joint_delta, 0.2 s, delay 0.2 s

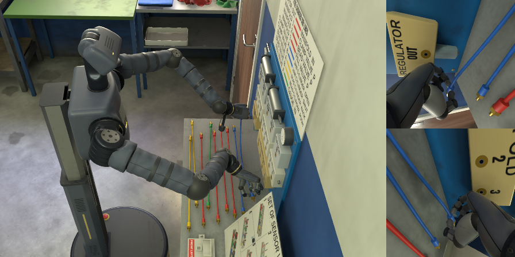R joints 69 23 -103 80 20 -84 64, 622 -210 862, 5 -63 -77, 100 1 6, 2, tips 18 35 106, 18 59 108, 6 44 64, -10 41 57, -21 41 51. L joints 78 32 -114 75 22 -56 56, 689 282 874, 22 60 -77, -96 28 -6, 2, tips 18 -35 106, 18 -59 108, 6 -44 64, -10 -41 57, -21 -41 52. Torso joints 759. Base. Camera 213 -1158 2197, 11 72 -68, 99 -14 1

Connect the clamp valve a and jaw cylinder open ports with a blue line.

R516540493617409575518498t500508496i501491495m500501499r499502499l500501499 L567650500637430670482498t502482489i503519487m500499498r499498499l500498498 T499 B500500500
